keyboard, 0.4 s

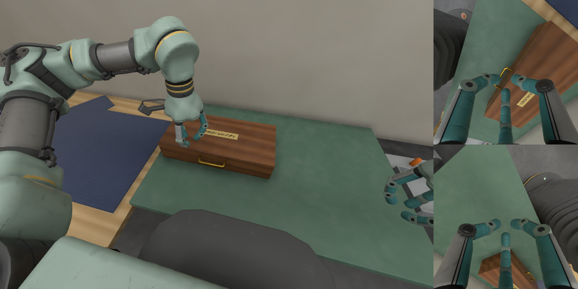R 398 349 138, 0 100 0, -97 0 -26, 21, tips 0 -18 146, 16 9 146, -16 9 147. L -81 348 339, 0 100 0, -71 0 70, 23, tips 0 20 147, 17 -10 147, -17 -10 147. Base. Head 15 48. Camera 1386, 0 75 67, 100 0 0

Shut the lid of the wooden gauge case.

esc
